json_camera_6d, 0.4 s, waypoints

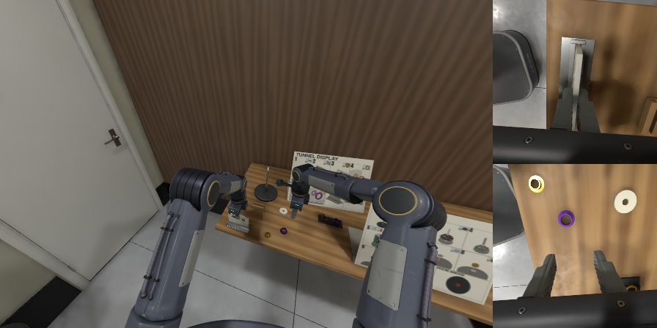R 220 218 757, 0 81 58, 35 -55 76, 46. L -41 258 819, 0 81 59, 34 -55 76, 5. Base. Camera 773, 0 -81 -59
{"right": {"position": [0.220, 0.218, 0.757], "rotation": [-0.936, -0.205, 0.286, 0.351, -0.547, 0.760], "gripper": 0.046}, "left": {"position": [-0.041, 0.258, 0.819], "rotation": [-0.939, -0.207, 0.276, 0.345, -0.554, 0.758], "gripper": 0.005}, "base": [0.000, 0.000, 0.000]}

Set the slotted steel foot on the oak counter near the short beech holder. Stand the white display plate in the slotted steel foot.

{"right": {"position": [0.220, 0.218, 0.757], "rotation": [-0.936, -0.204, 0.286, 0.351, -0.548, 0.759], "gripper": 0.046}, "left": {"position": [-0.040, 0.258, 0.818], "rotation": [-0.939, -0.207, 0.276, 0.345, -0.554, 0.758], "gripper": 0.034}, "base": [0.000, 0.000, 0.000]}
